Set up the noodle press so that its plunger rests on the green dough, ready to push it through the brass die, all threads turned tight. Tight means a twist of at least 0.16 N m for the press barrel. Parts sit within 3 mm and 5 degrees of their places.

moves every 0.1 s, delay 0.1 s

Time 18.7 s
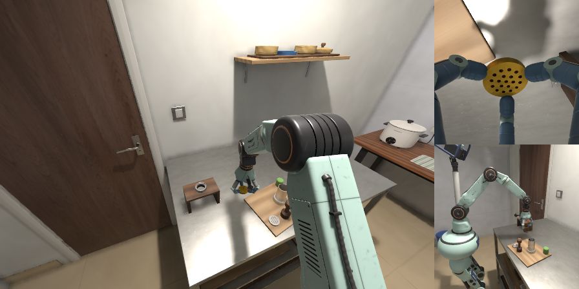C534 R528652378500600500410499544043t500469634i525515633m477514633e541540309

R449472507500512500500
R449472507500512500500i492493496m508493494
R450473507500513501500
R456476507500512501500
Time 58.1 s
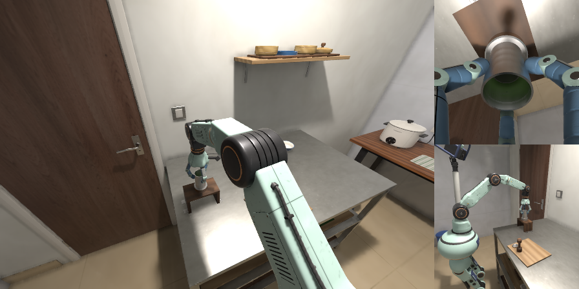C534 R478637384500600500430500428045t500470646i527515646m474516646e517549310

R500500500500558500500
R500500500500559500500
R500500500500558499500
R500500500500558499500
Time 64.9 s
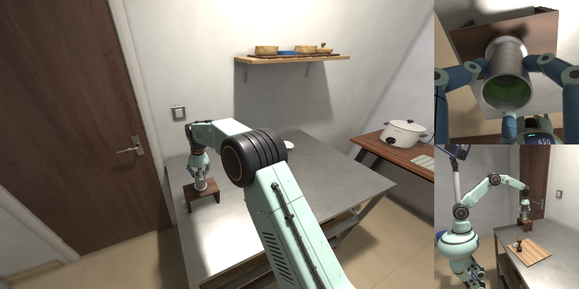C534 R478638384500600501596500472045t500470646i528513646m475518646e517549310

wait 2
Rt500512496i483497494m514488494
Rt500504499i494499499m504495499
Rt500499500i501501500m499500500
Rt500497500i502502500m497501500
Rt500496500i503502500m496501500
Rm497501500
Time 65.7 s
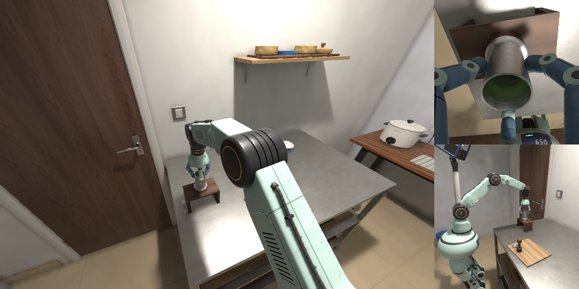C534 R478638384500600501596500472052t500466646i530515646m472519646e517549310

hold
R500499500t500499500i501501500m499500500
Rt500499500i501502500m499499500
Rt500499500i501503500m498499500
R500498500t500499500
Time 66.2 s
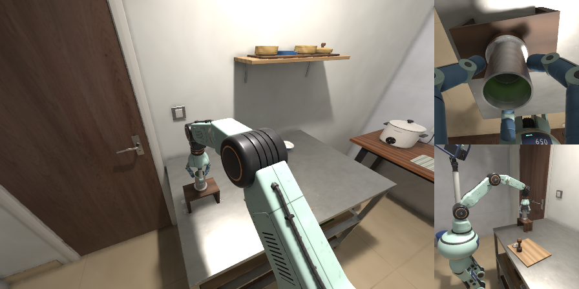C534 R478638383500600501596500472056t500464646i532516646m470519646e517549310

R500488500
R502478499
R513473497502499501500
R526474494504499502500
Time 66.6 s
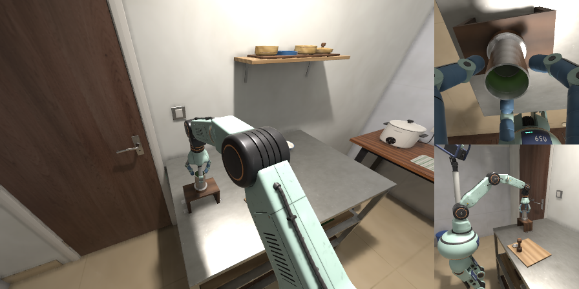C534 R479631383500600501596501472058t500463646i532518646m468519646e520545307

R542487489507498503500
R553502486510497503500
R557508485511498503500
R557509485512499502500
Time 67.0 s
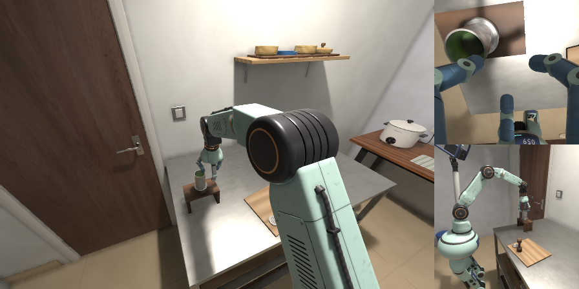C534 R495627380495599511597507475058t500463646i532518646m468519646e529533298

R557509485513501500500
R556509485512502499500
R556509485512502498500
R557509485512503497500
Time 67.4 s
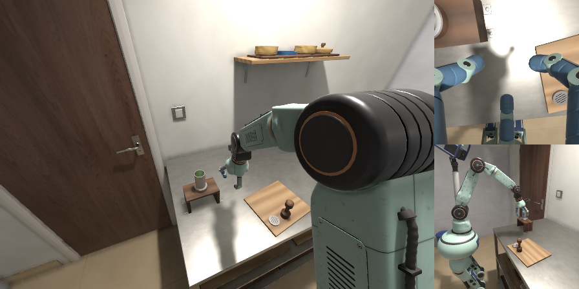C534 R524631373494594532596514477058t500463646i532518646m468519646e543521282

R557509485512504496500
R555510486512504495500
R544508489510503495500
R533506492507502495500
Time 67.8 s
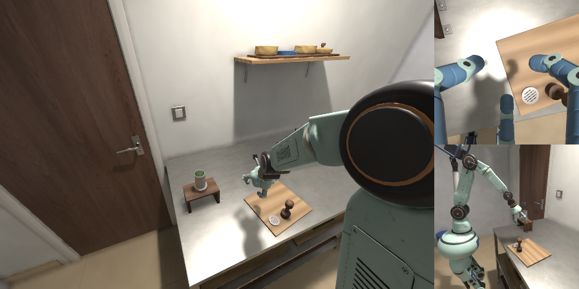C534 R546635368500588548596514475058t500463646i532518646m468519646e547519276

R529505494505502496500
R528504494505502497500
R539506491507503494500
R552508487509504491500
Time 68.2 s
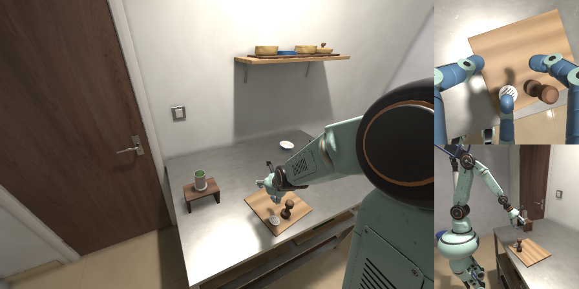C534 R561637364507582557596511473058t500463646i532518646m468519646e551518275

R553508487509505491500
R547508488508505491500
R536507491506504492500
R524505494504503494500
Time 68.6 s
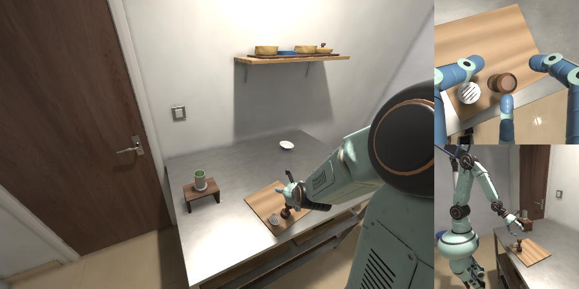C534 R580640360519573565595504469058t500463646i532518646m468519646e555519277

R513502497
hold
hold
hold
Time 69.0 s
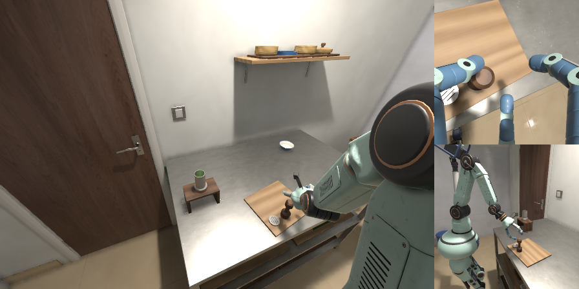C534 R587641358524570567594500466058t500463646i532518646m468519646e557520279

Rt500486500i489494500m511493500
hold
Ri490494500m510494500
hold
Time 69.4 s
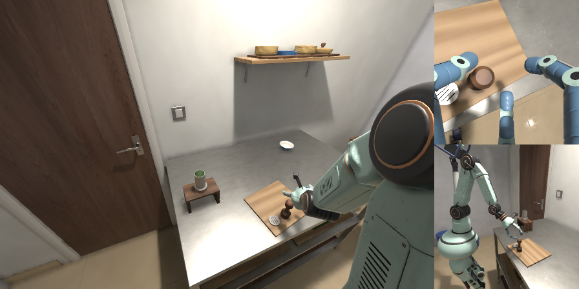C534 R587641358524570567594500466053t500451646i524514646m477513647e557520279

hold
hold
hold
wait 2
R499512498
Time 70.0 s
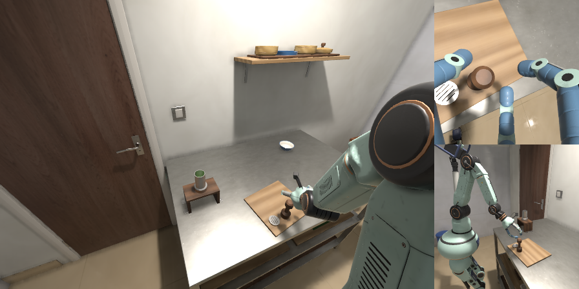C534 R587641358524570567594500466049t500449646i520511646m480512647e557520279

R498523497
R499529498500499499500
R500529499
R500523499
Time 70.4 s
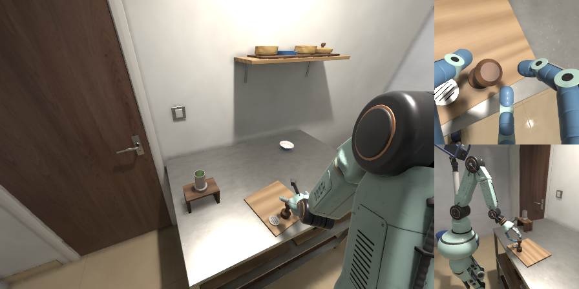C534 R587651357524570567594499467049t500449646i520511646m480512647e559524287

R500514499
R500507499
R500502500
hold
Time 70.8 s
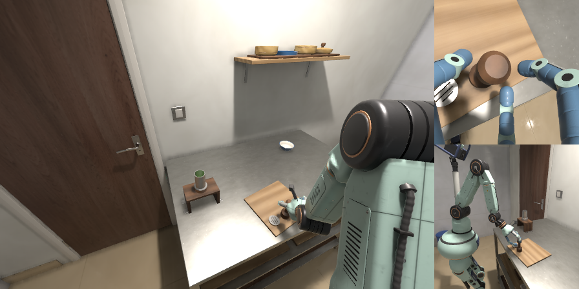C534 R586656357524570568594499467049t500449646i520511646m480512647e562529295

hold
Rt500505500i496498500m504498500
hold
Rt500505500i496498500m504497500
Rt500505500i496498500m504497500
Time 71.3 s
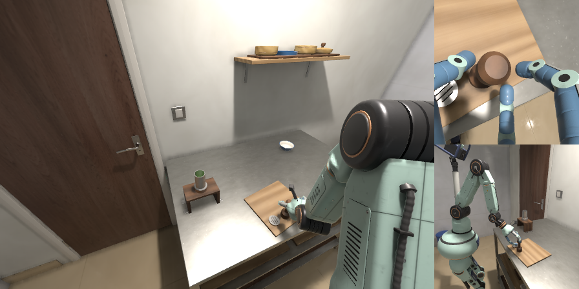C534 R586656357524570568594499467040t500454646i517510646m483510647e562529295

Rt500505500i496498500m504497500
Rt500505500i496498500m505498500
Rt500505500i496498500m505498500
Rt500500501i496497500m505497500
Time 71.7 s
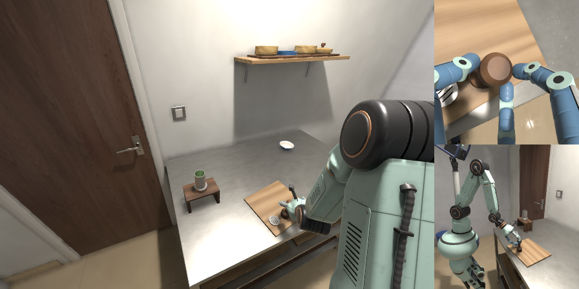C534 R586656357524570568594499467030t500459647i513508647m488507647e562529295

Rt500499500i501500500m505497500
Rt500504499i497497498m503498498
Rt500511498i492495495m507496495
Rt500514497i487492492m510493492
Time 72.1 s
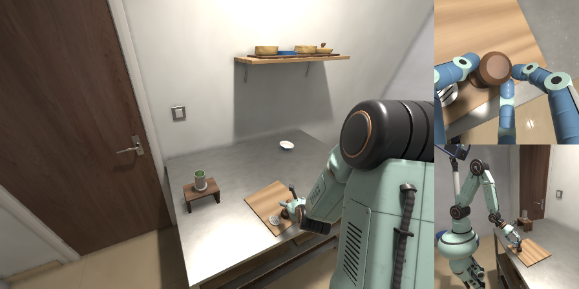C534 R586656357524570568594499467027t500459647i511507646m492506647e562529295

R499498500t500513497m509492493
R497490501t500514497i492492495
R494480501500499501500i493492496m507491495
R482474503500495501500t500513497i494492496
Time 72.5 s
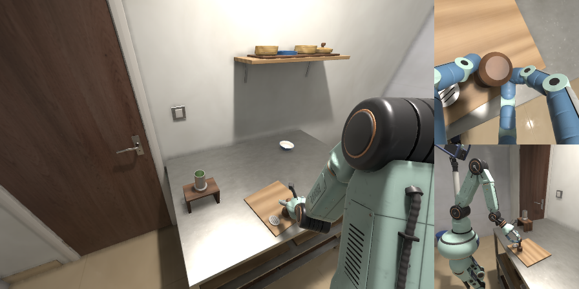C534 R585653358524570568594500467022t500460647i507506645m494506645e561528293

R468473506500491500500
R458473509500489500500
R453473510500488500500i494491495m507490494
R452473510500487500500
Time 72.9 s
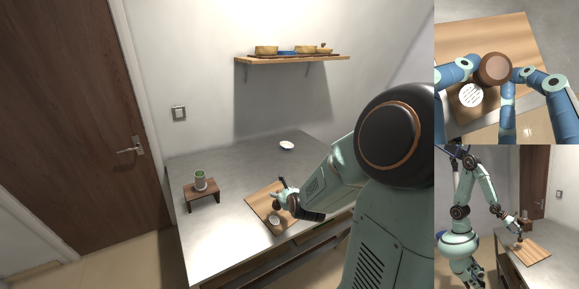C534 R571641361515570570598500480022t500460647i507506645m494505645e554520281

R451473510500487501500
R451473510500487501500i495491496m506490495
R450473511500487500500
R450473511500487500500
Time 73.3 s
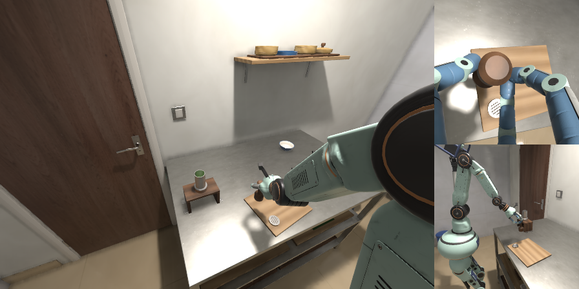C534 R549629365501570572600499499022t500460647i507505645m494505645e548516269

R450473511500487501500
R450473510500488501500t500514496i496491495m505491495
R450473510500488501500
R451474510500488501500i497491496m504491495
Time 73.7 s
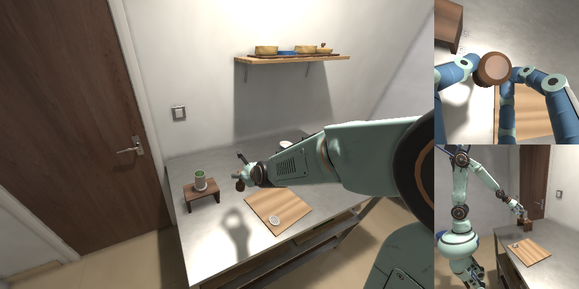C534 R527618369488570571598499517022t500459647i507505645m493504645e546515263

R451474510500489501500
R454476509501491500500
R459480507501492500500i497491497m503491497
R469485505500494500500
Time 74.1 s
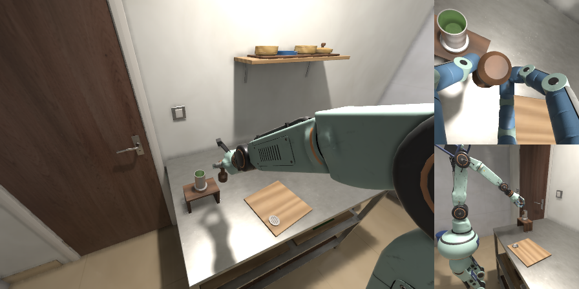C534 R506606373477570568594499533023t500459647i508505645m493504645e545515262

R478489504500496501500
R488494502
R495498500500499500500
R499499500500499500500
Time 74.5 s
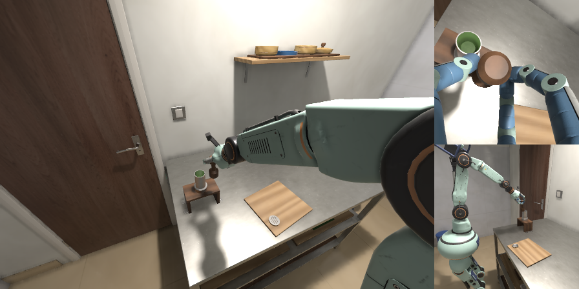C534 R500603374474570567593500537023t500459647i508505645m493504645e544515263

hold
R500500500
R499500500
R494500503
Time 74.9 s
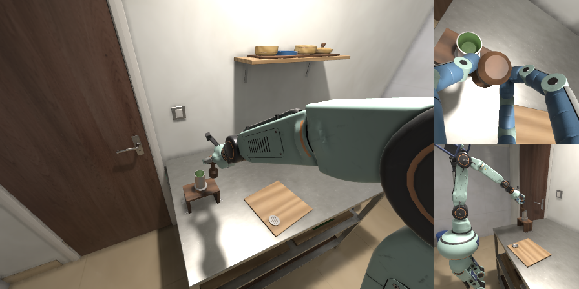C534 R499603374473570567593500537023t500459647i508505645m493504645e544515263

R487500508499499501500
R478500513497498501500
R472500517497497501500
R472503517497497501500
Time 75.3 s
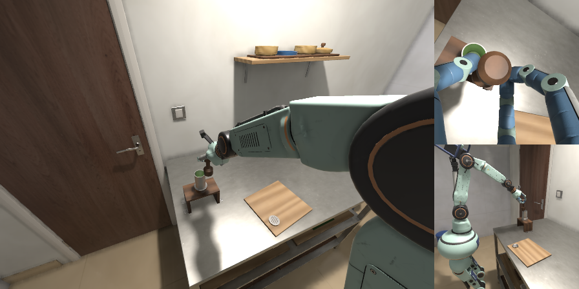C534 R492603379471571564592502539023t500459647i508505645m493504645e541516268

R475506515
R483509510499499500500
R493511503
R499508500
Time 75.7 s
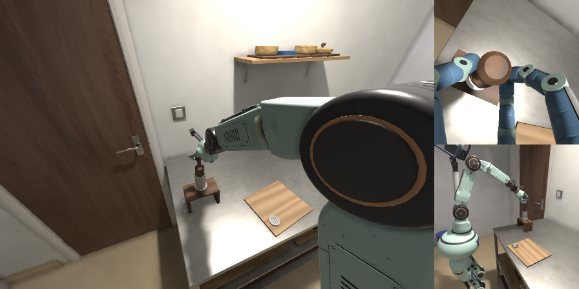C534 R483606384470573561591503541023t500459647i508505645m493504645e536520276

hold
hold
hold
R500501500
R500503500
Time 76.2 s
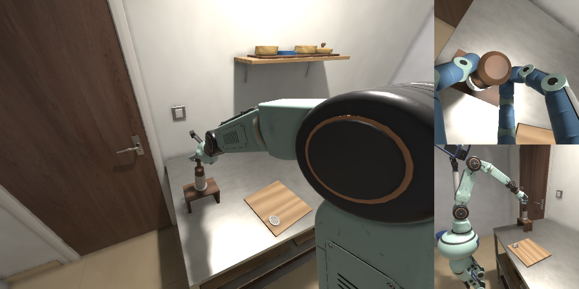C534 R483608384470573561591503541023t500459647i508505645m493504645e536520277

R500505500
R500505500
R500505500
R500505500
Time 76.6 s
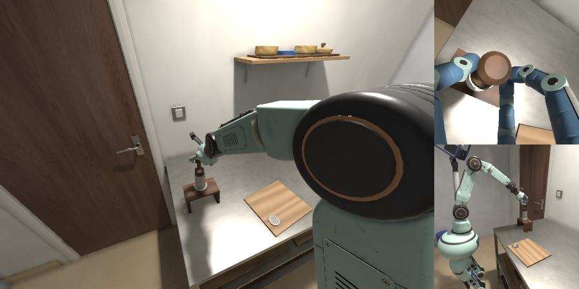C534 R483610384470573561591503541023t500459647i508505645m493504645e535521278

R500506500
R500506500
R500506500
R500505500
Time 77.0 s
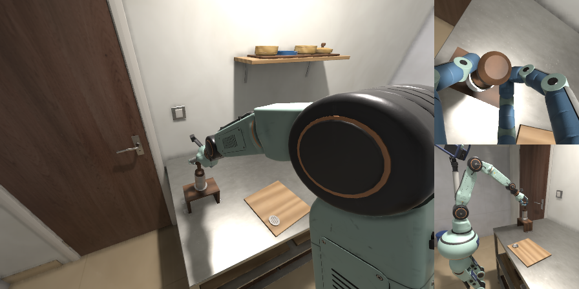C534 R483612384470573561591503541023t500459647i508505645m493504645e535521279

R500505500
R500505500
R500506500
R500506500
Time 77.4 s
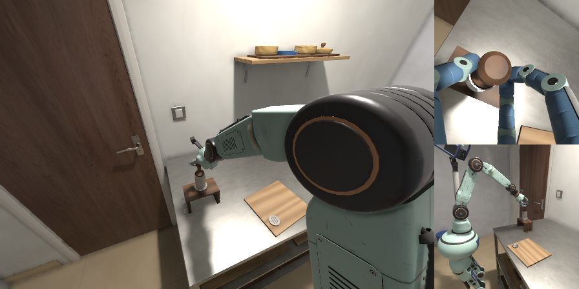C534 R483615384470573561591503541023t500459647i508505645m493504645e534522281

R500505499
R500505499
R500506500
R500506500
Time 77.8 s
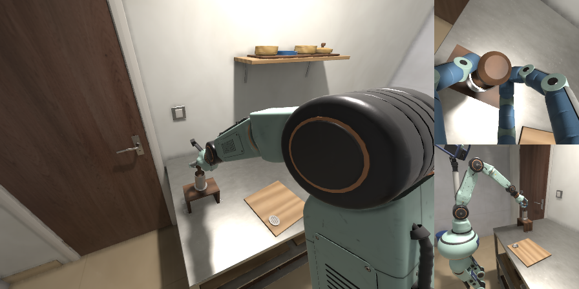C534 R483617384470573561591503541023t500459647i508505645m493504645e534522281

R500499500
hold
hold
hold
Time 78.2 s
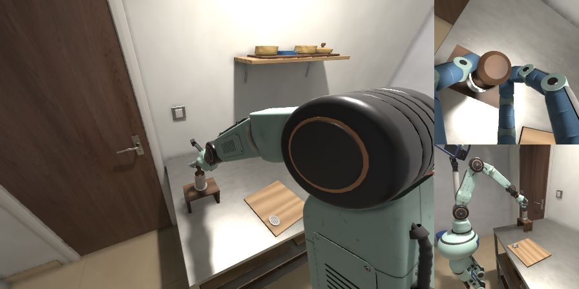C534 R483617384470573561591503541023t500459647i508504645m494504645e534522281

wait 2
Rt500510498i498495498m502495498
R499500499t500502500i500499500m500499500
Rt500498500i501501500m499501500
R499500499t500497500i503502500m497502500
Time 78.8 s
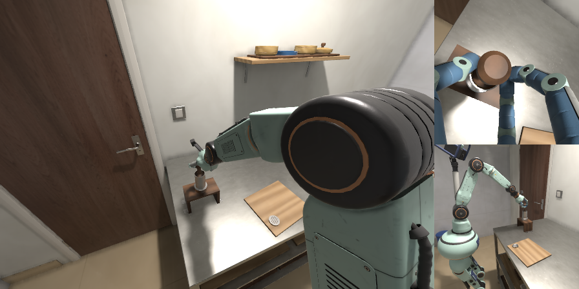C534 R483617384470573561591503541024t500457647i508505645m493504646e534522281

R498500499t500494500i508504500m491504500
R498499499t500483499i531517500m469517500
R498490500t500488500i527515501m471516501
R500479498t500497500
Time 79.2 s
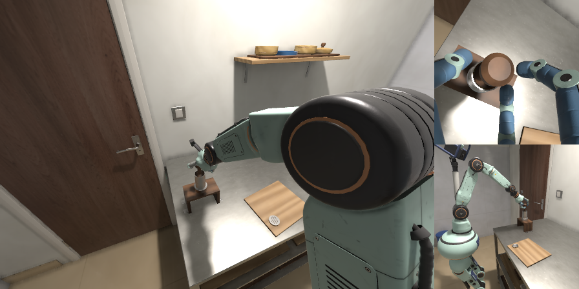C534 R482616384470573561591503541058t500445647i525515646m476514646e534522281

R505471490499499500500t500506500
R510467481t500509500
R514471474498500499500t500509500
R516479471497501499500t500507500
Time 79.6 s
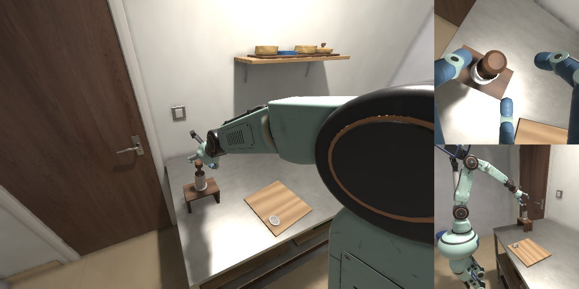C534 R485604378469573561591503542075t500450647i538522646m462522646e538518273

R513486477498500499500
R509492485
R504497493
R501499498
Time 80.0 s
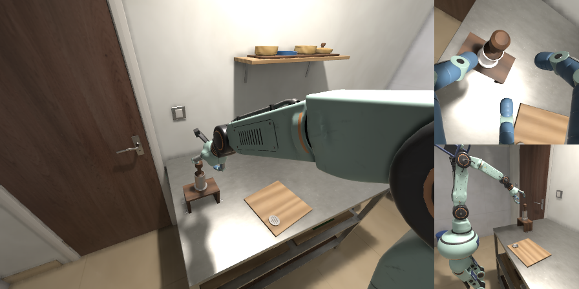C534 R490598369470575559591503542072t500456647i538522646m462522646e544515261

R500500500499500500500
R500500500
hold
hold
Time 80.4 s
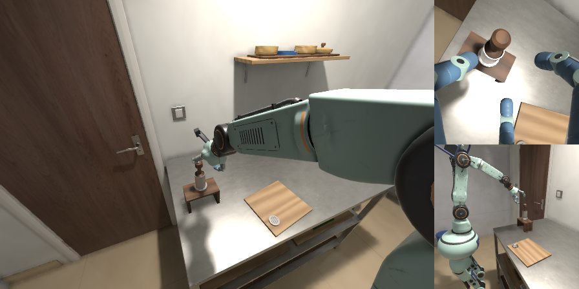C534 R490598369470575559591503542072t500456647i538522646m462522646e544515261

hold
hold
hold
hold
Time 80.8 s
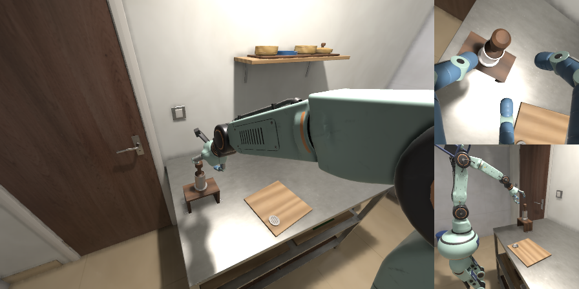C534 R490598369470575559591503542072t500456647i538522646m462522646e544515261

hold
hold
hold
hold
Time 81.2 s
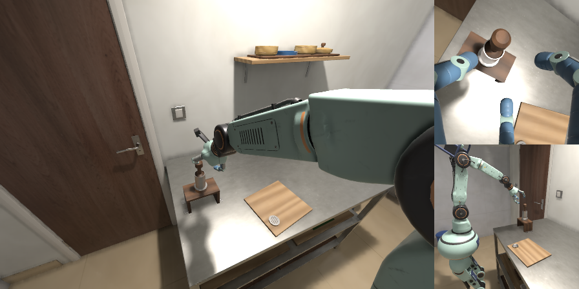C534 R490598369470575559591503542072t500456647i538522646m462522646e544515261

done
